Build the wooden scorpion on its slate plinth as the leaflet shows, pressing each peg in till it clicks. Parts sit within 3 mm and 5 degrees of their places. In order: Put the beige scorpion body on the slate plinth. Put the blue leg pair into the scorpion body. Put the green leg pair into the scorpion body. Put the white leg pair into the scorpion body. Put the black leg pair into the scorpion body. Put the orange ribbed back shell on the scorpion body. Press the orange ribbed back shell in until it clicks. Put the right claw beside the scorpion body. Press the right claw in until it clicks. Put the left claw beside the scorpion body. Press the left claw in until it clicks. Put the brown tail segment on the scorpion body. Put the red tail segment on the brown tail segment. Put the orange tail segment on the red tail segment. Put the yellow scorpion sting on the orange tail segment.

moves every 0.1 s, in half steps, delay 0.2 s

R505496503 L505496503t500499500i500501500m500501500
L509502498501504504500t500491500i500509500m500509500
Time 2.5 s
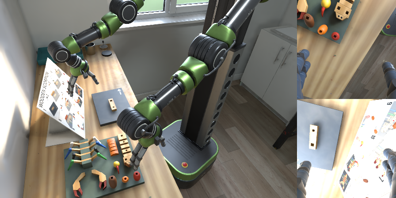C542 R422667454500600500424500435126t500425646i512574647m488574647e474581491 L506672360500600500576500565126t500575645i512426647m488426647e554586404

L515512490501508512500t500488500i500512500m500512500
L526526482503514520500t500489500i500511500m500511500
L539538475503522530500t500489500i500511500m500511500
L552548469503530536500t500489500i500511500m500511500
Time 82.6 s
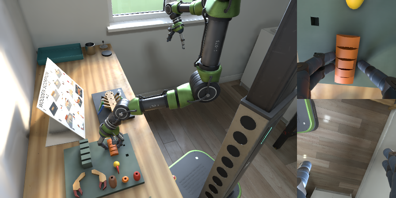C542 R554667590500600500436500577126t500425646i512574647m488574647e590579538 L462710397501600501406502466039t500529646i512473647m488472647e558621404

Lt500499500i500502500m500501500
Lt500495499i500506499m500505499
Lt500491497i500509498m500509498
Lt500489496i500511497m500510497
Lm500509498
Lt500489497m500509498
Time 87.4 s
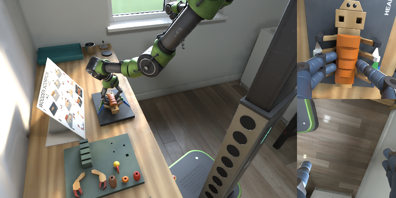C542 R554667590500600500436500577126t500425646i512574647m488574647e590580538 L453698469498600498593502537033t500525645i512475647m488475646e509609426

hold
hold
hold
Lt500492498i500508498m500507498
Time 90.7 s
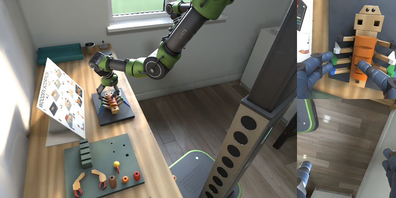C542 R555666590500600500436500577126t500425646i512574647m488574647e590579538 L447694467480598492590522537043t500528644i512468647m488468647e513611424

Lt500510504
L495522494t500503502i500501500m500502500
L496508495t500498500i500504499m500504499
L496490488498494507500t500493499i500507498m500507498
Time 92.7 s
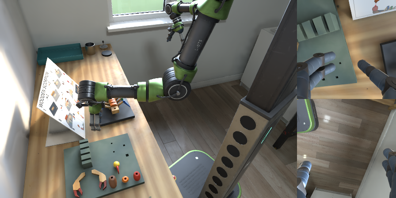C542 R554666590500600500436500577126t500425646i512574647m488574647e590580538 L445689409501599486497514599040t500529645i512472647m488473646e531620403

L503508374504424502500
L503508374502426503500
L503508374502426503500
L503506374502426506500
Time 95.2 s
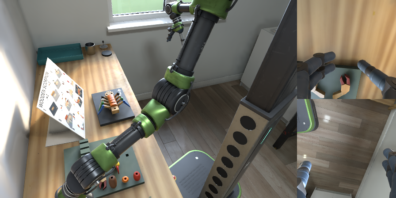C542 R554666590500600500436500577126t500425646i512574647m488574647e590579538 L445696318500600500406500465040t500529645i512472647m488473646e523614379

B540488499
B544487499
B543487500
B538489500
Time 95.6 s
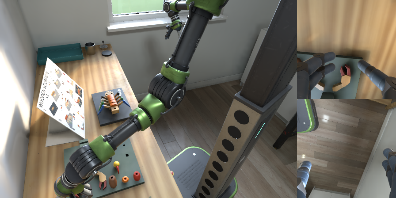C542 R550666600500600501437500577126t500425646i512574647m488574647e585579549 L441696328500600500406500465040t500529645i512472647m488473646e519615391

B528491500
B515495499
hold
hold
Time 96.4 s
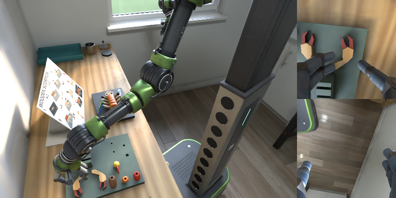C542 R544666617500600500437500577126t500425646i512574647m488574647e579580565 L434696345500600500406500465040t500529645i512472647m488473646e512614407

hold
hold
hold
hold
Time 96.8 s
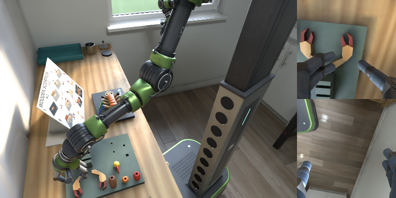C542 R543667619500600500437500577126t500425646i512574647m488574647e579579566 L433695347500600500406500465040t500529645i512472647m488473646e512614407

hold
hold
hold
L500514503
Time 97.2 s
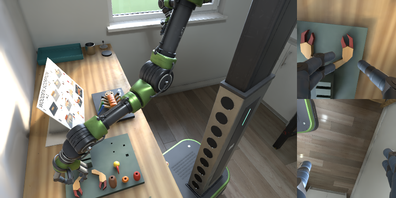C542 R543666618500600500437500577126t500425646i512574647m488574647e579580566 L433696346500600500406500465040t500529645i512472647m488473646e512614407

L498532501
L497548502
L498554501498502501500
L501554502
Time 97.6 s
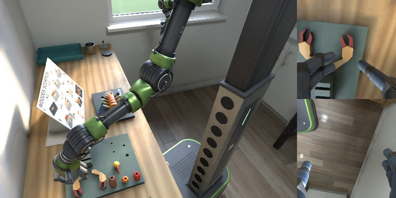C542 R543667618500600500437500577126t500425646i512574647m488574647e579579566 L433698347500600500406500465040t500529645i512472647m488473646e511614407

L501546502
L503536500
L503524500
L503514500
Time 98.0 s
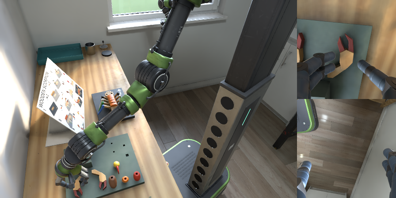C542 R543666618500600500437500577126t500425646i512574647m488574647e579579566 L432707347500600499406500466040t500529645i512472647m488473646e507612404

hold
hold
L502498499
hold
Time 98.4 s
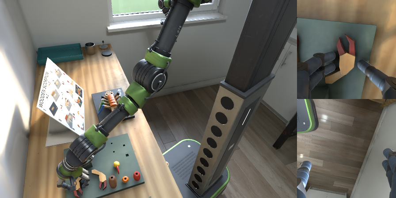C542 R543666618500600500437500577126t500425646i512574647m488574647e579579566 L432710347500600499406500466040t500529645i512472647m488473646e505611402

hold
Lt500495500i500505500m500504500
hold
Lt500495500i500505500m500504500
Lt500495500i500505500m500504500
Lt500495500i500505500m500504500
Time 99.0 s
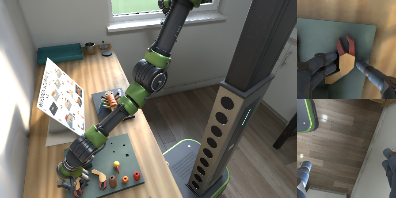C542 R543666618500600500437500577126t500425646i512574647m488574647e579579566 L432710347500600499406500466033t500526645i512475647m488475646e505611402

Lt500495500i500505500m500504500
Lt500500499i500501500m500504501
Lt500501499m500504500
Lt500496499i500504499m500501500
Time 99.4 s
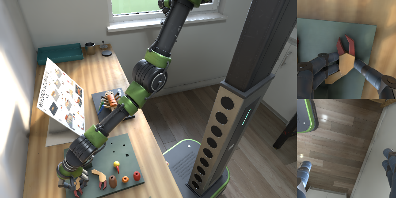C542 R543666618500600500437500577126t500425646i512574647m488574647e579579566 L432710347500600499406500466025t500521646i512479647m488480646e505611402

Lt500489497i500508497m500504498
Lt500484495i500512496m500508497
Lt500484494i500513496m500510496
hold
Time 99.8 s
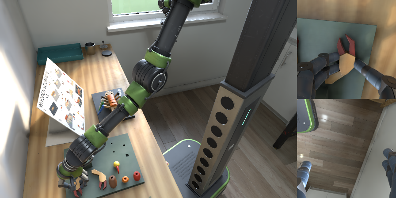C542 R543666618500600500437500577126t500425646i512574647m488574647e579579566 L432710347500600499406500466023t500521645i512480647m488481647e505611402

hold
L503490500
L503476500t500486495m500510496
L503460500
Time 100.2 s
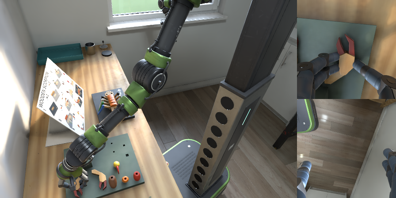C542 R543666618500600500437500577126t500425646i512574647m488574647e579579566 L432710347500600499406500466022t500519645i512480647m488481646e505611402

L504444502
L506430518500510500500
L508416542500524500500
L511416570500540500500
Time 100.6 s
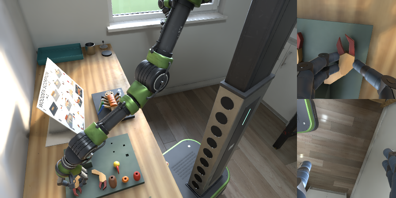C542 R543666618500600500437500577126t500425646i512574647m488574647e579579566 L432705347500600499406499466022t500519645i512480647m488481646e508613405

L516430595502554499500
L518452610502564499500
L517470619502570499500
L518484620500572500500
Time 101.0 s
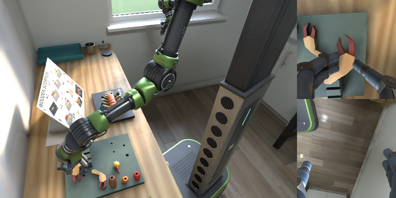C542 R543666618500600500437500577126t500425646i512574647m488574647e579579566 L434692356500600499401499484022t500519645i512480647m488481646e516617413

L516492622501572502500
L518496620503570500500
L518496620503570500500
L516496622502570499500
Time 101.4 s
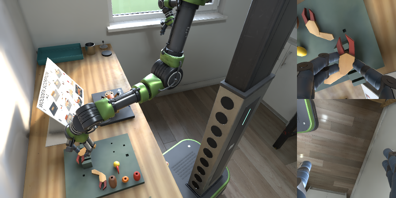C542 R543666618500600500437500577126t500425646i512574647m488574647e579579566 L436689376500600498403500523022t500519645i512480647m488481646e524620421

L516498622502572499500
L516498622503572500500
L518498620503570500500
L518498620503570500500
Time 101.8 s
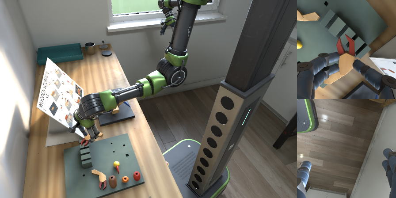C542 R543666618500600500437500577126t500425646i512574647m488574647e579580566 L439688395500600498419501558022t500519645i512480647m488481646e529621426

L518498620502570499500
L518496620502570499500
L516496622503570500500
L518498620503570500500
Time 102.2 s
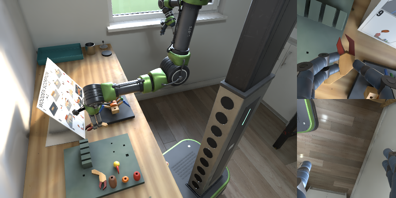C542 R543667618500600500437500577126t500425646i512574647m488574647e579580566 L441688415499600499448500585022t500519645i512480647m488481646e532621429

L518498620503570500500
L518498620502570499500
L518496620502570499500
L515496620502570499500
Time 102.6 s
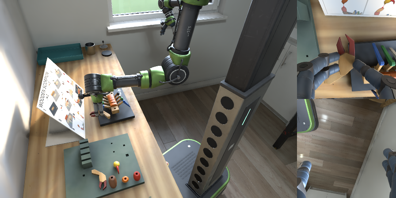C542 R543667618500600500437500577126t500425646i512574647m488574647e579580566 L444688435499600499485500599022t500519645i512480647m488481646e532622431

L515496620503570500500
L515496620503570500500
L518498620502570499500
L515496620502570499500t500487496i500514495m500511496
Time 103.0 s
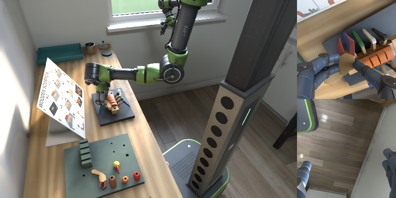C542 R543667618500600500437500577126t500425646i512574647m488574647e579580566 L446687455499600500524501597022t500519645i512480647m488481646e528621432

L517498619502570499500
L517498619502570499500
L518502620502570499500
L517508616502568499500
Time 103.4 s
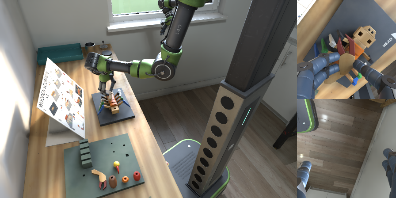C542 R543667618500600500437500577126t500425646i512574647m488574647e579580566 L449687475499600500560500580022t500520645i512480647m488481646e521620437

L517518609502562499500
L513530589502550499500
L509538557501532502500
L505534529501518502500
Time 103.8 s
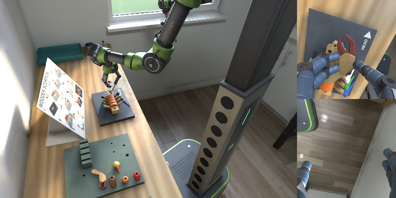C542 R543667618500600500437500577126t500425646i512574647m488574647e579580566 L451689494500600500586500551022t500520645i512480647m488481646e512617445

L505522509
hold
hold
hold
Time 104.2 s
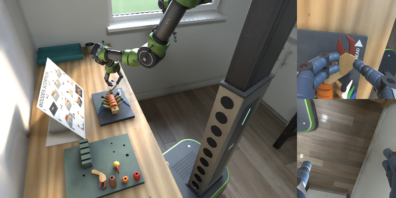C542 R543667618500600500437500577126t500425646i512574647m488574647e579580565 L452694501500600500592500538022t500520645i512480647m488481646e507614451

hold
hold
hold
L502502496501498502500
L503504495502496503500
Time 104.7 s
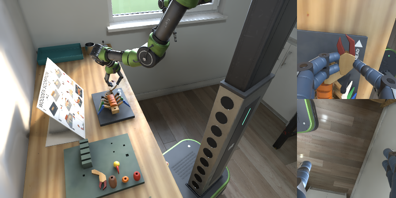C542 R543667618500600500437500577126t500425646i512574647m488574647e579580566 L452695501500600501593500538022t500520645i512480647m488481646e507614451

L505508493
L505510496
L503512498
L502512499
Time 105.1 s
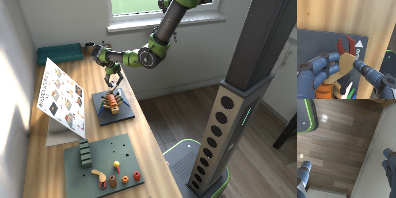C542 R543667618500600500437500577126t500425646i512574647m488574647e579580566 L453696501499600502592501539022t500520645i512480647m488481646e508615450

L502512499
L502512499
hold
L502504499
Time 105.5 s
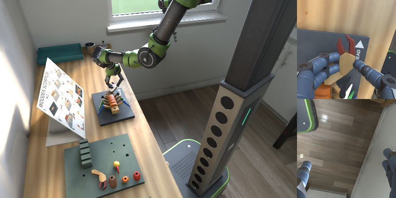C542 R543667618500600500437500577126t500425646i512574647m488574647e579580566 L453698501499600502592501539022t500520645i512480647m488482646e508615450

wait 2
Lt500489497i500510497m500508498
Lt500496499i500503499m500503499
Lt500501500i500499500m500499500
Lt500502500i500498500m500498500
Lt500503500i500497500m500497500
Lt500504500i500496500m500496500
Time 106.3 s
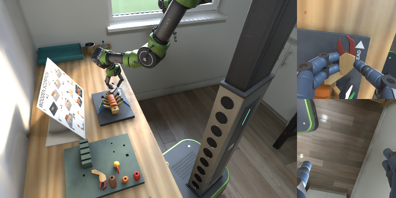C542 R543667618500600500437500577126t500425646i512574647m488574647e579580566 L453699501498600502592501539025t500521645i512479647m488480646e508614450

Lt500506500i500494500m500493500
hold
Lm500496501
hold
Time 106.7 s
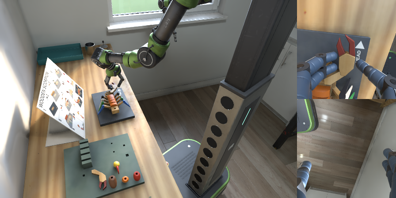C542 R543667618500600500437500577126t500425646i512574647m488574647e579580566 L453699501498600502592501539035t500527645i512474647m488475646e508614450

L502496499t500501500
L500480497
L498464491
L489464476
L478474459499502498500
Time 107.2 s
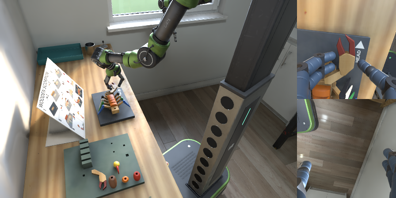C542 R543667618500600500437500577126t500425646i512574647m488574647e579580566 L453698501498600502592501539040t500529645i512472647m488472647e508615450

L467488445
L461494437498502497500
L462500436
L466502443498502497500
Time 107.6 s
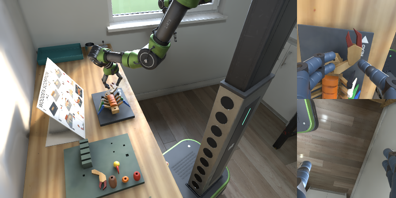C542 R543667618500600500437500577126t500425646i512574647m488574647e579580566 L450694496499600502592501539040t500529645i512472647m488472647e508615448

L474510457
L486516473
L495520487498500501500
L499518493
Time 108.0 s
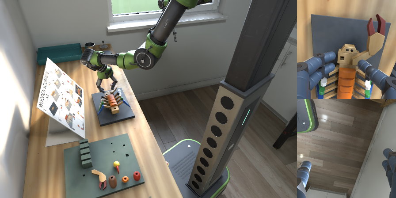C542 R543667618500600500437500577126t500425646i512574647m488574647e579580566 L443694486501600501593499538040t500529645i512472647m488472647e503614447

L500518497
L503524498
L500530497
L500534497
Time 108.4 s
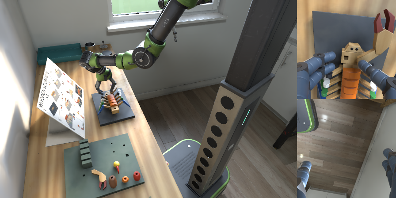C542 R543667618500600500437500577126t500425646i512574647m488574647e579580566 L443696485501600500593499538040t500530645i512472647m488472647e501613447

Lt500500502
hold
L500530497t500500503
hold
